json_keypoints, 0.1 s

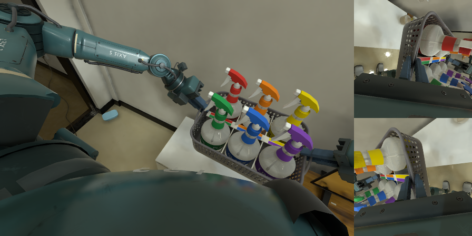R 462 -161 888, 22 68 -70, 0 -72 -70, 12. L 461 163 889, 24 -67 -70, 0 -72 69, 12. Base. Head 32 52. Camera 93 40 1318, 52 33 -79, 53 -85 0
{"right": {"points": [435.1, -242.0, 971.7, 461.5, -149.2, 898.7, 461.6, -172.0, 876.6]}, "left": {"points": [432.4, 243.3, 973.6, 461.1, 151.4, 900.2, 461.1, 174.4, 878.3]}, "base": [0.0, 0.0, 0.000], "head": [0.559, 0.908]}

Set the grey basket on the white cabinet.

{"right": {"points": [435.2, -241.0, 952.6, 461.6, -153.1, 874.6, 461.6, -167.8, 860.7]}, "left": {"points": [432.2, 242.5, 954.8, 461.1, 155.4, 876.8, 461.1, 170.3, 862.9]}, "head": [0.557, 0.907]}
